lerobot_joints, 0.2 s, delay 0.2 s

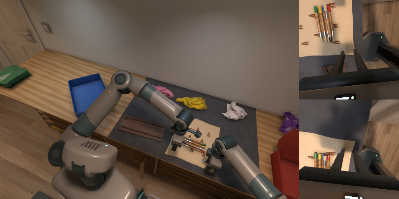R joints 132 67 -123 125 -74 86 -45, 458 -373 930, 0 0 -100, -99 -15 0, 34. L joints 119 -6 -97 95 119 -79 19, 441 -171 980, 0 0 -100, -97 -22 0, 34. Torso joints 572. Base. Camera -1 -242 1820, 59 33 -74, 52 -85 3
{"right_j1.pos": 131.5, "right_j2.pos": 66.6, "right_j3.pos": -122.8, "right_j4.pos": 125.0, "right_j5.pos": -73.9, "right_j6.pos": 86.2, "right_j7.pos": -45.2, "right_grip.pos": 27, "left_j1.pos": 119.2, "left_j2.pos": -5.7, "left_j3.pos": -97.0, "left_j4.pos": 94.7, "left_j5.pos": 118.6, "left_j6.pos": -79.0, "left_j7.pos": 18.6, "left_grip.pos": 27, "t1.pos": 572.1, "forward.pos": 0.0, "left.pos": 0.0, "turn_left.pos": 0.0}

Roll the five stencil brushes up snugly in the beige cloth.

{"right_j1.pos": 131.4, "right_j2.pos": 66.6, "right_j3.pos": -122.9, "right_j4.pos": 124.9, "right_j5.pos": -74.0, "right_j6.pos": 86.1, "right_j7.pos": -45.2, "right_grip.pos": 27, "left_j1.pos": 116.0, "left_j2.pos": -7.7, "left_j3.pos": -98.5, "left_j4.pos": 95.5, "left_j5.pos": 114.7, "left_j6.pos": -76.5, "left_j7.pos": 16.8, "left_grip.pos": 27, "t1.pos": 572.8, "forward.pos": 0.0, "left.pos": 0.0, "turn_left.pos": 0.0}
